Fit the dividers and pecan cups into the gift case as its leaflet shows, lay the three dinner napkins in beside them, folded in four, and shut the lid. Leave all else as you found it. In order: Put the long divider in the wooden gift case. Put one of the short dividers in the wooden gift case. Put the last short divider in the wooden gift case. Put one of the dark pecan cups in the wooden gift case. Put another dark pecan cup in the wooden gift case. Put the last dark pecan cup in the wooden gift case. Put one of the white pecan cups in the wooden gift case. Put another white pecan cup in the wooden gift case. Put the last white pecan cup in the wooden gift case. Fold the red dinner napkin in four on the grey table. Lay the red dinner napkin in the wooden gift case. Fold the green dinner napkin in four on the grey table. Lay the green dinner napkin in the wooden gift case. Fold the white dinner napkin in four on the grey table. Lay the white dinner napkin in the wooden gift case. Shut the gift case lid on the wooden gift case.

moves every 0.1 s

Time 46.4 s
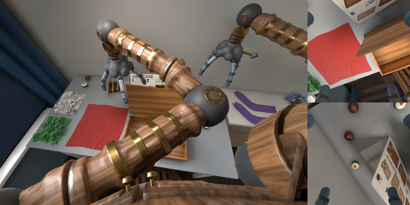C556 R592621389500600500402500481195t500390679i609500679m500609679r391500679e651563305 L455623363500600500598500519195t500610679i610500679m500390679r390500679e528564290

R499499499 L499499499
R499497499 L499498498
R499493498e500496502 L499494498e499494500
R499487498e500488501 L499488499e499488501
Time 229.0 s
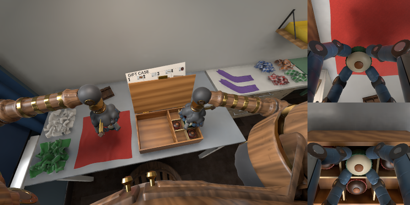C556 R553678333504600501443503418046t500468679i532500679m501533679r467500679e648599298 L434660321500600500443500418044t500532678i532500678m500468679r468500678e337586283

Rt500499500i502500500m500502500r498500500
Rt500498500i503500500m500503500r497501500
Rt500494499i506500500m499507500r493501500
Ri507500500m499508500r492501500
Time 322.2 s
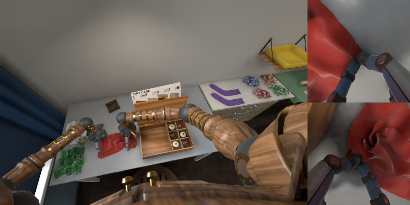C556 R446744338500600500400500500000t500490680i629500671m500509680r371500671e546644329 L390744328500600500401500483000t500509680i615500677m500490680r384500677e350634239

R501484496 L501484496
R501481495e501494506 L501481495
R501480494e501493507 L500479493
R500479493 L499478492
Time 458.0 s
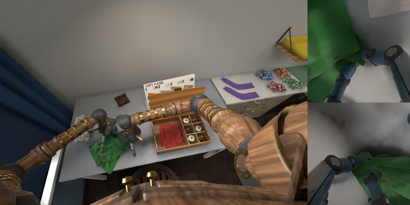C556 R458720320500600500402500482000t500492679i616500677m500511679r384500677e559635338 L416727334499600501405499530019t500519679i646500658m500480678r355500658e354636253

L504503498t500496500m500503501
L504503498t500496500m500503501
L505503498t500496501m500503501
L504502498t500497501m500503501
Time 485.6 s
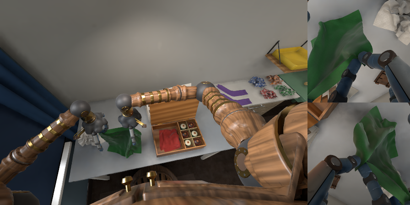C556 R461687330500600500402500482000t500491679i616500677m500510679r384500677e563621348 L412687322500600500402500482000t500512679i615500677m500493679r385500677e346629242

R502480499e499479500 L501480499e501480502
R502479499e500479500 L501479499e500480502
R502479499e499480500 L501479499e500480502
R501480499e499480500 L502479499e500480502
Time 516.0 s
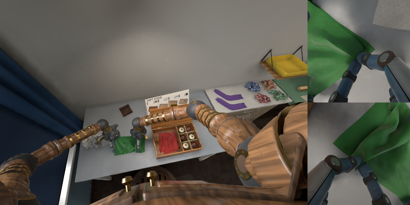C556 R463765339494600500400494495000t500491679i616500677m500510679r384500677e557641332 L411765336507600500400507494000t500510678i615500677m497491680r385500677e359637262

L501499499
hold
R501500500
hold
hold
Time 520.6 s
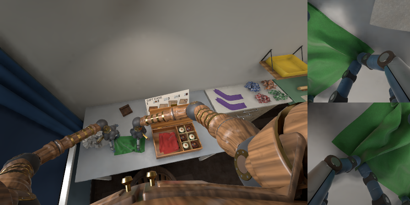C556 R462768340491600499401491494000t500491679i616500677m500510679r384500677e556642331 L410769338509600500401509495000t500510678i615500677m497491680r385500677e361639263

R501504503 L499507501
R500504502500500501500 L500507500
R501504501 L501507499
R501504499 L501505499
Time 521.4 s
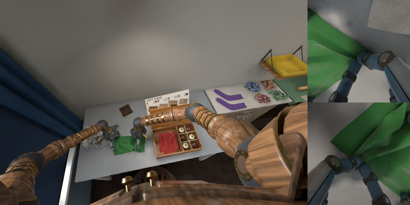C556 R461771341490599499401490494000t500492679i616500677m500510679r384500677e555643330 L409774338510599500401510495000t500510678i615500677m497491680r385500677e363641265

hold
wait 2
L502499499t500490493i504500498m503521486r496500498
L504499499t500502497i515500492m503504493r485500492
L504499500t500514500i522500487m503486498r477500487
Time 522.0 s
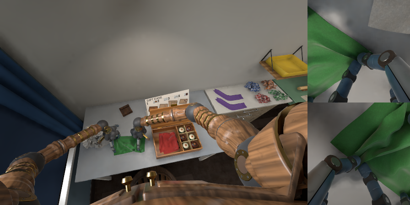C556 R462771341490599499401490495000t500491679i616500677m500510679r384500677e555643330 L410774338510599500401510495000t500510677i621500675m497491679r379500674e363641265

L504499500t500517502i518500489m503481500r479500487
L505499499t500515503i515500489m501480503r485500489
L505499499i511500492m500490502r491500492
L504499499t500506502
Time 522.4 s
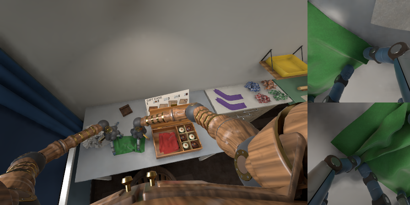C556 R462771341490600499401490495000t500491679i616500677m500510679r384500677e555643330 L411774338510600500401510494034t500526678i643500660m500472679r357500660e364641265

L504499499t500505502
L504500499t500505502
L504500499
L505500499t500503501
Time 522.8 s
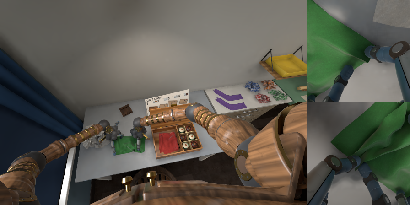C556 R462771341490600499401490495000t500491679i616500677m500510679r384500677e554643330 L413773338510600500401510495037t500529679i646500658m500472679r354500657e364641265

L505500499
hold
L503501499t500500501
hold
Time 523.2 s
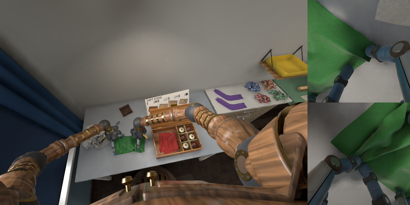C556 R462771341490600499401490495000t500491679i616500677m500510679r384500677e555643330 L413773339510600500401510495038t500530679i646500658m500472679r354500657e364641265

Lt500499501
hold
L502501499t500499500
hold
Lt500501500
R503499499 L502500499
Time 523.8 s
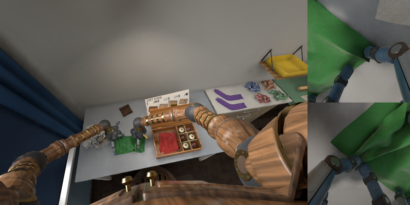C556 R462771341490600499401490495000t500491679i616500677m500510679r384500677e555643330 L414773339510600500401510495036t500527679i646500658m500472679r354500657e364641266

R506499499
R507500500 Lt500501500
R508500500
R509499499
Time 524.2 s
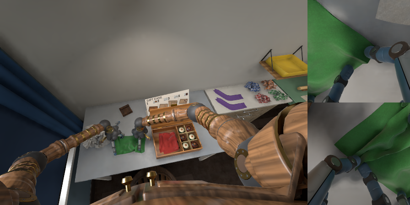C556 R465771341490599499401490495000t500491679i616500677m500510679r384500677e557643330 L414773339510600500401510495036t500528679i646500658m500472679r354500657e364641265

R510499499
R510500499
R510500499
R510500500e506498502
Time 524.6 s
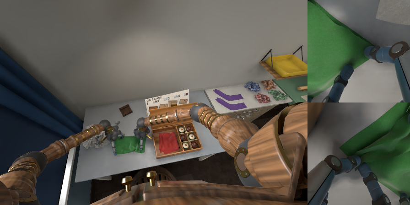C556 R469771341490599499401490495000t500491679i616500677m500510679r384500677e561643330 L414773339510600500401510495036t500528679i646500658m500472679r354500657e364641265

R509501500e504498502
R508502499e503499501
R506503500e500500499
R503504500e498501499 Lt500502501
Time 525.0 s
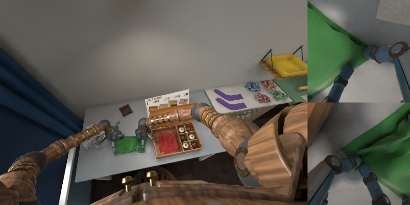C556 R471773342490599499401490495000t500491679i616500677m500510679r384500677e563643330 L414773338510600500401510495036t500527678i646500658m500472679r354500657e364642265

R502504499e497501499
R501502499
R501501499 Lt500502501
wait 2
R500501499t500513491i502500499m500481487r497500499
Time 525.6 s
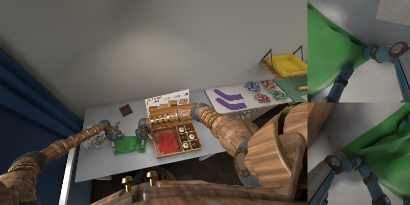C556 R471773342490599499401490495000t500492679i616500677m500510679r384500677e562643330 L414773339510600500401510495036t500528679i646500658m500472679r354500657e364642266

R498501499t500500496i514500492m500495494r486500493
R498501499t500486499i521500488m500512499r483500491
R498500499t500482501i522500486m500518501r480500487
R497499499501500501500t500482502i517500487m500518503r484500489
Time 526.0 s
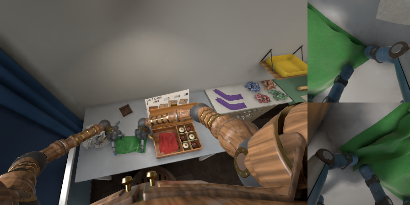C556 R470774342490600499401490495017t500481677i636500666m500518677r367500668e561643329 L414773339510600500401510495036t500528679i646500658m500472679r354500657e364641265

R498499498t500486502m500510502r487500490 Lt500502502
R498500498500500500500t500489502
R498500499
R498500499m500498499 Lt500502501
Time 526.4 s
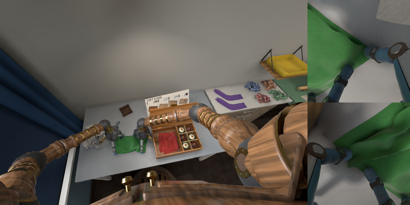C556 R468773342490599499401490494039t500470678i645500658m500528679r355500658e560643330 L414773339510600500401510495036t500527679i646500658m500472679r354500657e364641266

R498500499t500504499i498500502m500491496r501500501
R498501499t500511496i495500504m500483492r505500504
R498501499t500515494i492500506m500481490r508500507
R499499498i492500506m500487493r508500506
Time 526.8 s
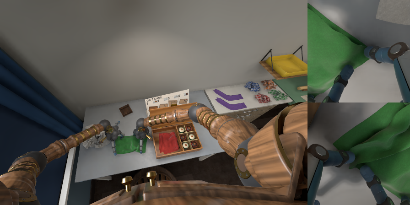C556 R467774342490600499401490495014t500479674i640500661m500513672r360500663e558644329 L414773339510600500401510494035t500527679i646500658m500472679r354500657e364641265

R499498498t500492505i505500496m500512507r494500495 Lt500503500
R500499499t500489506i506500496m500519510
Ri506500496
Ri503500498
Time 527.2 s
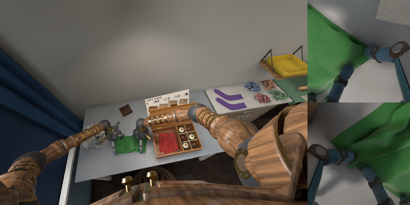C556 R466773341490599499401490495032t500474678i645500659m500525678r355500658e558644329 L414773339510600500401510495036t500528679i646500658m500472679r354500657e364641265

Rt500498501
hold
Rt500498502
hold
Rt500497502
hold
L502499499500500501500t500501501
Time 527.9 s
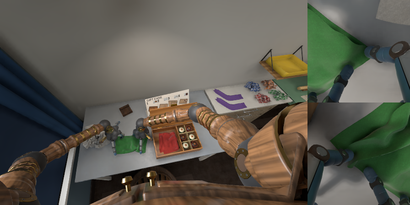C556 R466773341490599499401490495034t500474679i646500658m500527679r354500658e558644329 L414773339510600500401510495037t500528679i646500658m500472679r354500657e364641265

Rt500496501 L503499499500500504500
L504499499500500506500
L504498499500500506500
L504498499500500506500t500499500
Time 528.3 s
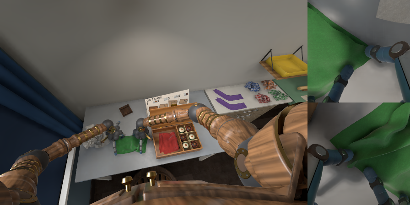C556 R466773341490599499401490495035t500473679i646500658m500527679r354500658e558644329 L415773338503600500400503494038t500529680i646500658m500472679r354500657e366642267

L503499499500500505500
L502501499
L501503499500500501500
L501502499
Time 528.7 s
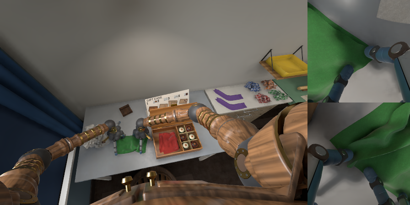C556 R466773341490599499401490495035t500472679i646500658m500527679r354500658e558644329 L415774338498600500400498494036t500528679i646500658m500472679r354500657e367642269

L501501499
Rt500497502
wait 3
Rt500496501
L498500499
L496500499
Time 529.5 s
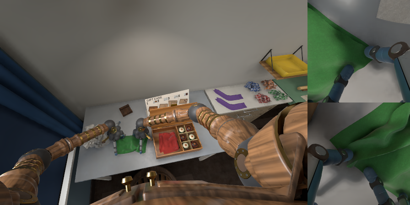C556 R466773341490599499401490495036t500472679i646500658m500527679r354500658e558644329 L414774338499600500400499494036t500528679i646500658m500473678r354500657e367642269

L495500499m500498501
L494500499
L493500499
L493500498
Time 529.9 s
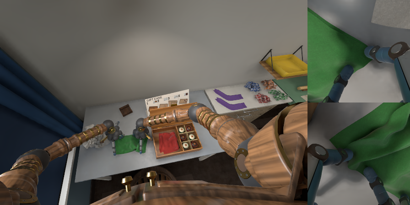C556 R466773341490599499401490495036t500472679i646500658m500527679r354500658e558644329 L412774338499600500400499494037t500528679i646500658m500472679r354500657e366642268

L493500498m500499501
Rt500497502 L493500499
L493500499
L493501499
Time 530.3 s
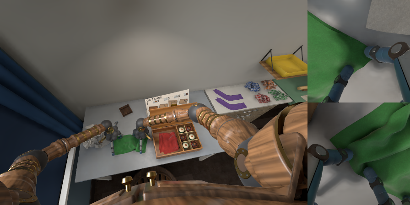C556 R466773341490599499401490495035t500472679i646500658m500527679r354500658e558644329 L409774338499600500400499494037t500528679i646500658m500471679r354500657e365641267

L494501499m500500501
Rt500497501 L496500499
L497500499
hold
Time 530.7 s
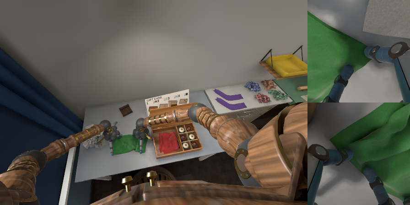C556 R466773342490600499401490495035t500472679i646500658m500527679r354500658e558644329 L407774338499600500400499494037t500528679i646500658m500472679r354500657e364641267

hold
Lm501500500
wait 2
R501499499 L500499499
R501496499 L500496499
R501491499t500498501 L501491499
R501486499t500501500 L501487499
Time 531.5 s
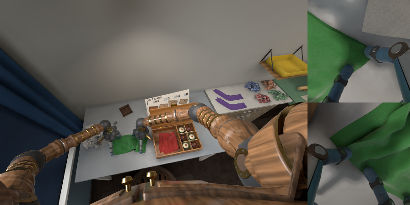C556 R467771341490599499401490495038t500469680i646500658m500527679r354500658e560643330 L407772338498600500400498494036t500528679i646500658m501472679r354500657e363640266

R502483499t500502499 L502485497m499500500
R502482498t500502499 L503484495
R501484494e504493506 L504488491500499500500
R501488490500499500500 L505493487500498500500
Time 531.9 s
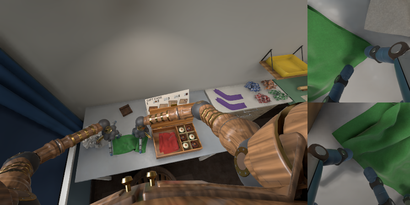C556 R466764340490599500401490495036t500471679i646500658m500527679r354500658e563640332 L407766336498600500400498494036t500528679i646500658m500472679r354500657e359638264

R501492485500498501500t500501500 L507496484500498500500
R501496482500498501500 L508498482500498500500
R501498480500498501500 L508499481499498500500
R501499479500497501500 L508499480499498500500
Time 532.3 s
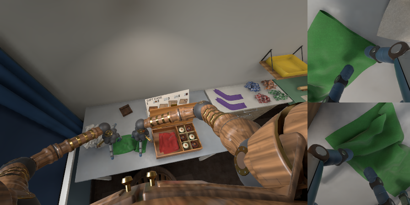C556 R466762333488599500401488492035t500472679i646500658m500527679r354500658e566641331 L410765328498600500400498491036t500528679i646500658m500472679r354500657e358638258

R502499478499497501500 L508499481500498500500
R501499478499498501500 L508499481500498500500
R501499479500498501500 L508499481500498500500
R501499478500498501500e501502499 L508500480500498500500
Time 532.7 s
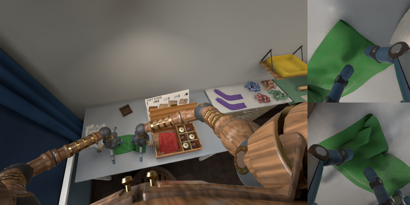C556 R466762325487599499402487488035t500472679i646500658m500527679r354500658e567643329 L413765321498600500401498488036t500528679i646500658m500472679r354500657e357639253

R502499479500498501500 L508499480500498500500
R502499479500497501500 L508499481500498500500
R501500480499497501500 L507501482499497500500
R502502480499498501500 L507502484
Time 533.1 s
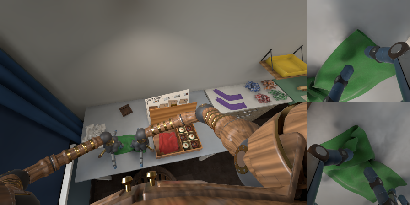C556 R467761315485599498402485484035t500472679i646500658m500527679r354500658e568644328 L416765312499600500401499483036t500528679i646500658m500472679r354500657e356640247

R502504483500499501500 L506505487500499500500
R502506486 L504507492500499500500
R502506490500499500500 L502506495
R501504494 L502504497
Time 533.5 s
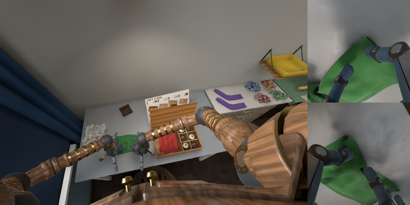C556 R467764309485599498403485483035t500472679i646500658m500527679r354500658e568646326 L418768308499600500402499482036t500528679i646500658m500472679r354500657e357641245

L501502499
R501500499
hold
hold
R501500499 L502500499
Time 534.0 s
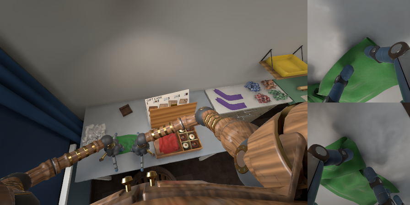C556 R467764308485599497403485482035t500472679i646500658m500527679r354500658e568646326 L418769308499600500402499482036t500528679i646500658m500472679r354500657e358642245

R501502499 L502501499
R501504499 L502502499
R502506500 L501503499
R502508500 L501504499
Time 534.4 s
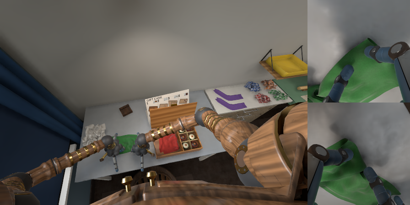C556 R467766308485599497403485482035t500472679i646500658m500527679r354500658e568647325 L418770308499600500402499482036t500528679i646500658m500472679r354500657e358642246

R502508499 L502505499
R501508499 L502506499
R501508500 L503505499
R501508499 L503504499
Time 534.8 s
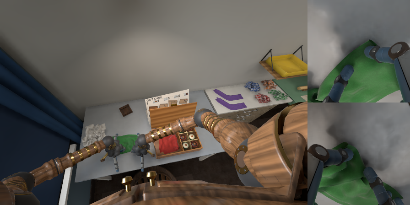C556 R467771308485599497403485482035t500472679i646500658m500527679r354500658e567648324 L419773308499600500402499482036t500528679i646500658m500472679r354500657e360643246

R502507500 L502504499
R502504500
R501502500 L501501499
hold
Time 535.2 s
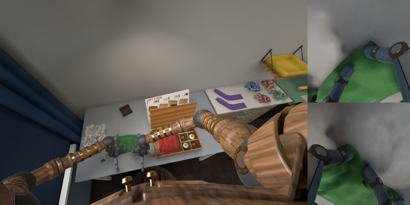C556 R467773309485599497403485482035t500473679i646500658m500527679r354500658e566649323 L419774308499600500402499482036t500528679i646500658m499473679r354500657e360644246

L501500499t500499499
Lm501500500
Rt500499500
Lm501499500
L500500499500500500500
R502500499
L499500499
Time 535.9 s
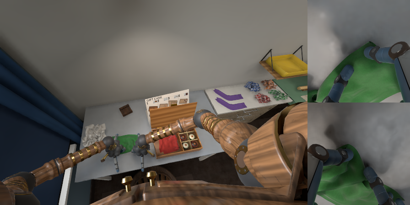C556 R467773309485599497403485482035t500473679i646500658m500527679r354500658e566649323 L419774308499600500402499482035t500527678i646500658m500472678r354500657e360644246

R503500499 L497500498
L495500498
R503499500 L495499498
R504499500t500498501 L495499498
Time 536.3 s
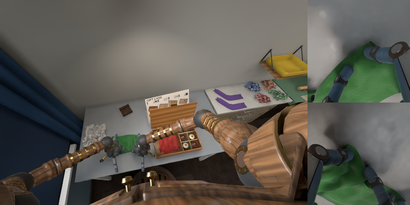C556 R468773309485599498403485482035t500473678i646500658m500527679r354500658e567649323 L417774307499600500402499482035t500527678i646500658m500472679r354500657e359643246

R504500499 L495500498
R503500499 L494500498
R503500499 L494499498m500500501
R504500499 L494499498
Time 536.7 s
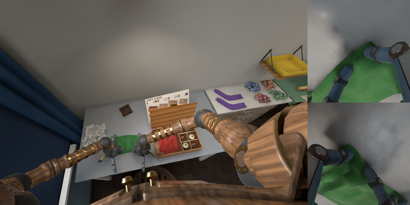C556 R469773309485599498403485482035t500472679i646500658m500527679r354500658e567648323 L414774307499600500402499482036t500527678i646500658m500472679r354500657e358642245

R504500499 L494500498
R503500500 L494500498
R503500500 L495500498m499500500
R504500499 L496500499
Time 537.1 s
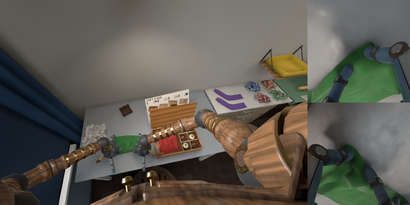C556 R470773309485599498403485482035t500472679i646500658m500527679r354500658e568648323 L411774306499600500402499482035t500527678i646500658m500472679r354500657e356640244

L496500499
R502500500 L497500498
R502500500 L498500498
hold
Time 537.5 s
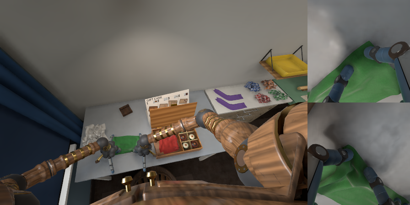C556 R471773309485599497403485482035t500472679i646500658m500527679r354500658e569648323 L409774306499600500402499482036t500527678i646500658m500472679r354500657e355640244

hold
hold
R501497499 L501496500
R501493499 L501492500m501500499
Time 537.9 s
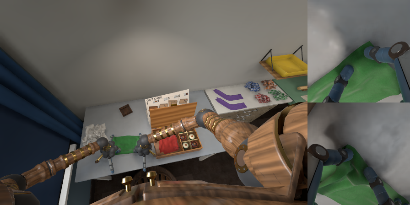C556 R471772309485599497403485482036t500472679i646500658m500527679r354500658e569648323 L409773306499600500402499482036t500527678i646500658m500472679r354500657e355639244

R501487499 L501485500
R501481499t500501500 L501480501e494493498
R500478498500499500500 L502477507500503500500m500500501e494491504
R499477497500497499500 L501478513500506500500
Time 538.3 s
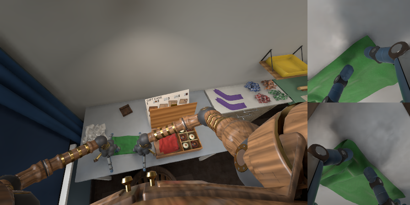C556 R471765309485599498403485482036t500472679i646500658m500527679r354500658e572645326 L409766308499600500401499484035t500527678i646500658m500472678r354500657e352636244

R497480496501493497500 L500481520500509500500
R494483495502489495500 L502484524500511500500
R493485494502487494500 L501485527500511500500
R493486492502486494500 L501486527500511499500
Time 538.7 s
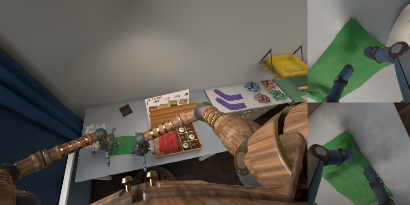C556 R469757306492600498406492467035t500472679i646500658m500527679r354500658e565641331 L409758318499600500400499499035t500527678i646500658m500472679r354500657e350631254

R494486492502487494500 L500485527500511500500
R495487491502487495500e473489513 L501485527500511500500
R495489492501486497500 L502485526500511500500
R495491493501486498500 L503486526500512500500
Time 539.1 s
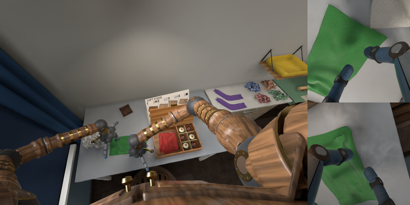C556 R467752303499600500413499450035t500472679i646500658m500527679r354500658e555636337 L409753329500600500401500515035t500527678i646500658m500472679r354500657e350626266

R496492492500486499500 L506488526500513500500
R496493492500486500500 L508491525500514500500
R496494493500486500500 L511493524501515500500
R497494492500486500500 L512494522501516500500
